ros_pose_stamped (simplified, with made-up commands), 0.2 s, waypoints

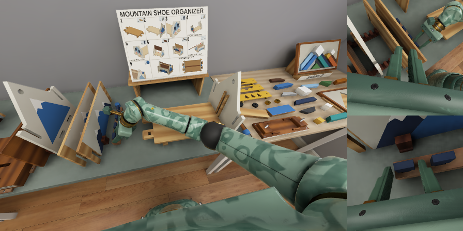R 472 198 51, 0 65 -76, 100 0 0, 44. L 400 408 361, 55 -54 -64, -70 -71 0, 12. Base. Camera 163 -14 532, 61 -12 -78, -19 -98 0
right_pose: {position: {x: 0.4721, y: 0.1985, z: 0.0510}, orientation: {x: -0.662, y: -0.664, z: -0.246, w: 0.246}}
right_gripper: {position: 0.0439}
left_pose: {position: {x: 0.4000, y: 0.4084, z: 0.3614}, orientation: {x: 0.837, y: -0.345, z: 0.393, w: 0.160}}
left_gripper: {position: 0.0120}
base: {forward: 0.0000, left: 0.0000, turn_left: 0.000}

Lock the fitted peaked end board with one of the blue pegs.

right_pose: {position: {x: 0.4724, y: 0.1988, z: 0.0494}, orientation: {x: -0.660, y: -0.663, z: -0.251, w: 0.248}}
left_pose: {position: {x: 0.4000, y: 0.4087, z: 0.3612}, orientation: {x: 0.837, y: -0.345, z: 0.393, w: 0.160}}
